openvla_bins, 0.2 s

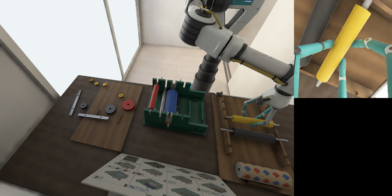R 495 102 636, 3 63 77, 23 -76 61, 36, tips 0 -26 203, 21 10 199, -21 11 199. Base. Camera 644, -4 -63 -77

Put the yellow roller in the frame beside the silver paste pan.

118 112 114 128 135 136 31 128 128 128 128 128 128 128 128 128 128 128 128
